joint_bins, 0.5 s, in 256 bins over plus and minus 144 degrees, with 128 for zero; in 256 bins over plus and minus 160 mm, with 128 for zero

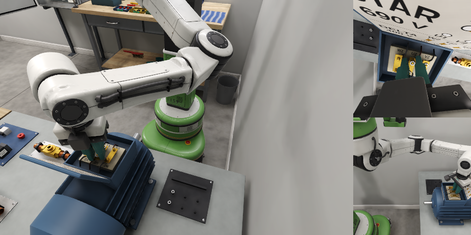R joints -67 68 85 101 -69 -99 -62, 764 108 260, 0 0 -100, 52 -86 0, 16. Torso joints 561. Base. Camera 928 402 664, -64 -27 -71, -39 92 0

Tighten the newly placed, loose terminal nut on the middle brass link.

129 122 122 128 134 122 76 45 129 128 128 128
